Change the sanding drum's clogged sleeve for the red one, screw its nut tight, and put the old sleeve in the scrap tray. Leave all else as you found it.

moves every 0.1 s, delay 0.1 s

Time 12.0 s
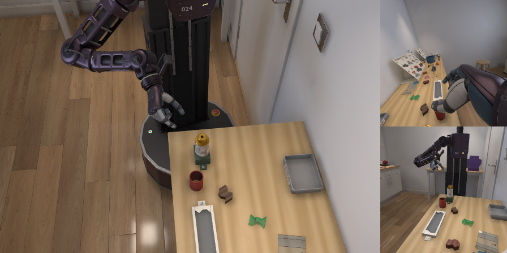C555 R489723419572560464465485407031t513510604i513570605m505537563r492534556l482533551e407720483

R514503501503490517500
R515503501503490516500
R515503502503490516500
R516503502503490516500e514494476
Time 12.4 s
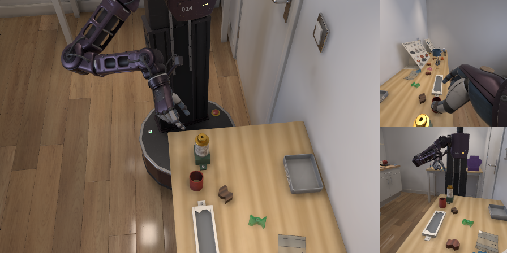C555 R495725419558578477485483403031t513510604i513570605m505537563r492534556l482533551e412716471

R516504502503490516500e514489474
R517504501503490516500e513482471
R517503502503490516500e510468466
R516503502503490516500e510455463
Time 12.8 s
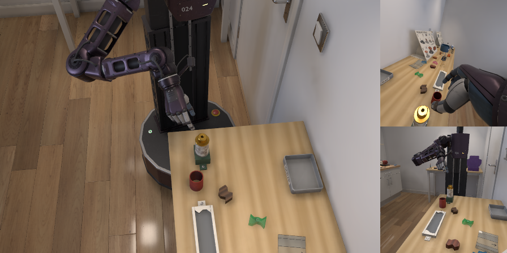C555 R500727420543589487500485401031t513510604i513570605m505537563r492534556l482533551e417712462

R515504502503490516500e512450465
R515504502503490516500e518453469
R516504502503490516500e522459473
R516504502502491515500e526464477
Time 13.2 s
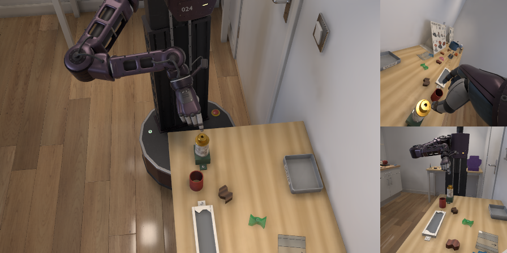C555 R506730421520598496519492402031t513510604i513570605m505537563r492534556l482533551e426690445

R514504502502491514500e526470482
R511503502502493512500e521478487
R508502502502495508500e516486492
R505500502501498504500e509489495
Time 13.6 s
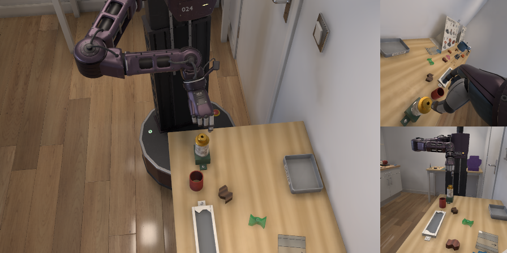C555 R510731422504600499530498405031t513510604i513570605m505537563r492534556l482533551e433682440

Re503493498
hold
hold
hold
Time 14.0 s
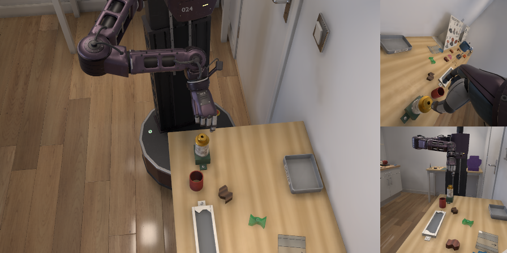C555 R511731422500600500531500405031t513510604i513570605m505537563r492534556l482533551e436679439

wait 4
R501499502
hold
hold
hold
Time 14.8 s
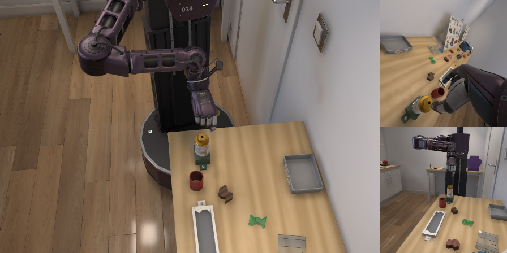C555 R511731422500600500531500405031t513510604i513570605m505537563r492534556l482533551e436679439

R499507501e499497500
R497515501e499496500
R494525501e500496500
R493531501e498504501
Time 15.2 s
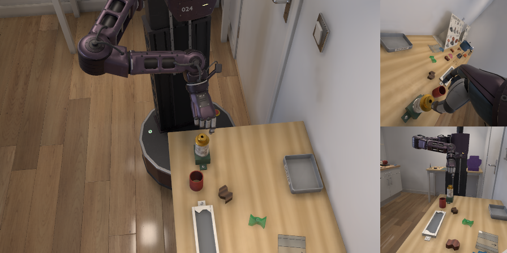C555 R510736422500600500531500405031t513510604i513570605m505537563r492534556l482533551e436678439

R493532501e498512502
R495530502e499515502
R497523501
R500516501499499500500
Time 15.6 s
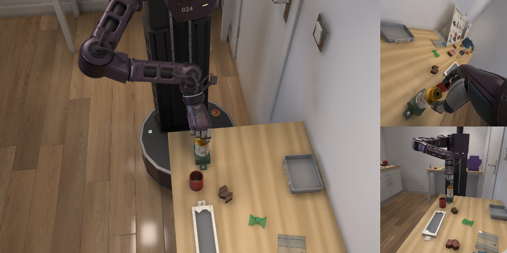C555 R507749422500600500531500405031t513510604i513570605m505537563r492534556l482533551e436683440

R501508501
R501503502
hold
Rt500504500i500495500
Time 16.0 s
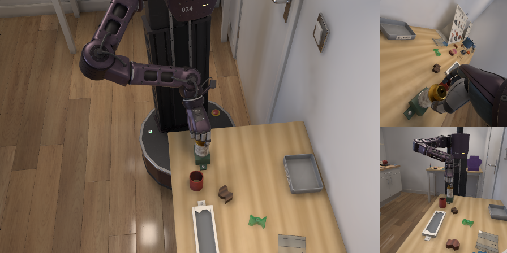C555 R507752422500600500532500405031t513510604i513570605m505537563r492534556l482533551e436684440

Rt501514499i501487499m500500499r500500499l501500499
R500500500t500503500i500496500l501500500
Rt501517497i501485497l501500499
Rt499496501i499504501
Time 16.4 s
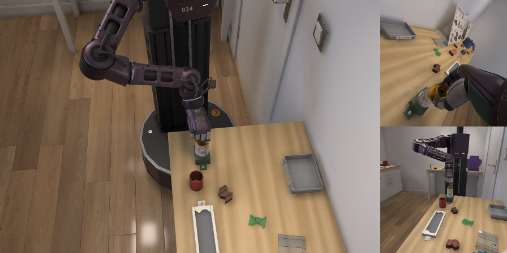C555 R507752422500600500532500405018t513518604i513561604m505537562r492534555l482533550e436684440

hold
Rt499492501i499508501m500500501
Ri500503500l500500501
Rt500498500i500501500r500500501
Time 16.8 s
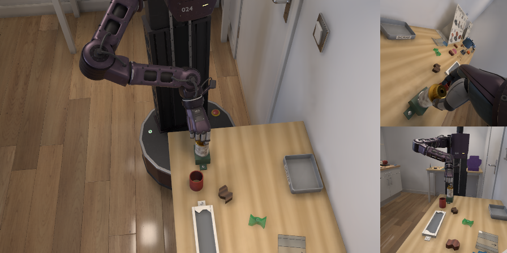C555 R507752422500600500532500405024t512514605i513565605m505537562r492534555l483533550e436684440

hold
R501500501t501505500i500497500
R501501501500501500500t501515497i501488498m500500498r500500498l500500498
R501502500t500506500i500495500m500500499r500500499l500500499
Rt500504500i500496500
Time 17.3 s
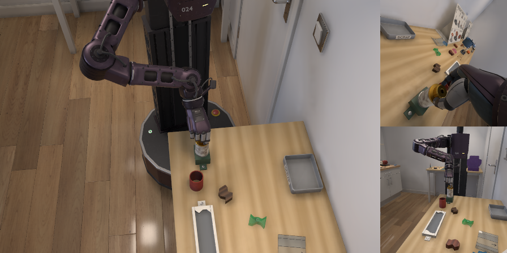C555 R507752422500600500531500405015t513520604i513559605m505537562r492534555l482533550e436684440

Rt500502500i500498500
Rt501514497i501487497m500500499r500500499l500500499
Rt502524492i503478492m500500497r500500497l500500498
Rt503526491i504476491
R501499501500488500500t503528490i504475490m500500497l501500498
R501499501500466500500m500500497r500500498l501501498
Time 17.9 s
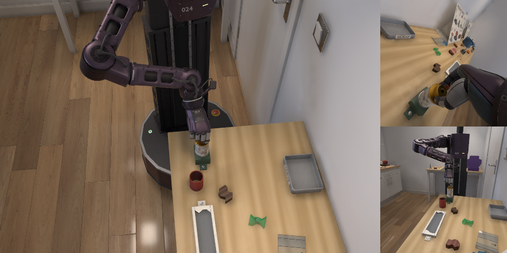C555 R507752422500600500532500405012t511522604i518555605m505537559r492534552l482533548e435684440

R502500501500448500500t506527490r500500498e478477506
R500500502501442501500m500500497r500500498l500500498
R500499501500454500500t502515496i502487496m500500499r500500499l500500499
R501499500500476499500t497499500i502499500m500500501r500500501l500499501
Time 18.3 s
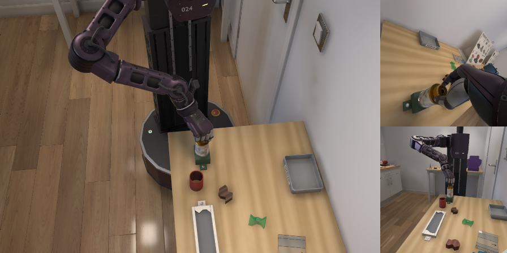C555 R507752422499600500580501440012t513522604i512556605m505537556r492534550l482534546e430676441

R501500501500504499500t497497500i502502500
R501500501500533500500t497496500i502503500m500500502l500500501e494527504
R500500500500552500500
R501498499499559500500e517528496
